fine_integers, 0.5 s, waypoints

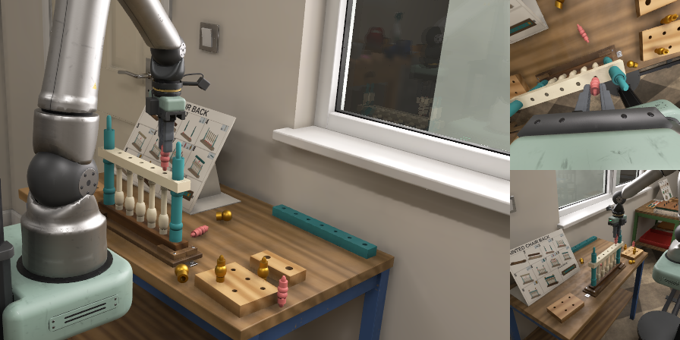R 391 178 262, 0 0 -100, -26 -97 0, 17. Base. Camera -441 -921 657, 68 66 -31, 71 -70 7
39100,17848,26157,-31112,4072,-43,1668,0,0,0

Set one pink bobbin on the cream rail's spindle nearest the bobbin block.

39210,17848,24962,-31113,4075,-42,0,0,-16,0
